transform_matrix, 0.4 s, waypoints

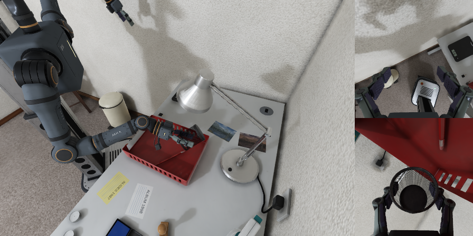R 550 -411 106, 81 -49 -32, 28 81 -51, 77. L 424 344 402, 41 15 -90, 34 -94 0, 106. Camera 403 -836 734, 15 67 -73, 95 -29 -7
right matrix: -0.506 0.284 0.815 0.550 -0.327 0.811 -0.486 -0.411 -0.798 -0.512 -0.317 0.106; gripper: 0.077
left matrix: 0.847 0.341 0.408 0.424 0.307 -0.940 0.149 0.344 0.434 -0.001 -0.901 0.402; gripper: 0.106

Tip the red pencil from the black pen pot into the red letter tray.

right matrix: -0.469 0.352 0.810 0.549 -0.240 0.832 -0.500 -0.413 -0.850 -0.429 -0.306 0.106; gripper: 0.071
left matrix: 0.846 0.341 0.409 0.424 0.307 -0.940 0.149 0.344 0.435 -0.001 -0.900 0.402
